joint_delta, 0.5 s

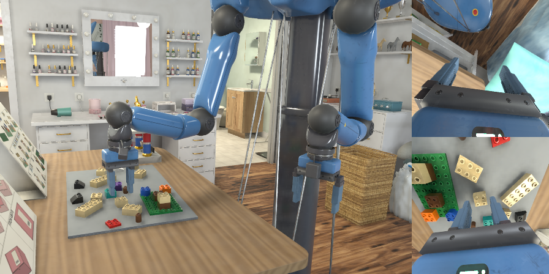R joints 6 13 92 0 -106 104, 512 -265 58, 0 0 -100, 94 -34 0, 43. L joints 1 -29 137 0 -107 -1, 250 219 78, 0 0 -100, 0 100 0, 94. Torso joints 713. Base. Camera 1091 535 424, -75 -62 -20, -64 77 3

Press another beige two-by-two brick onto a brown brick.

R500497483499521501500 B500500500
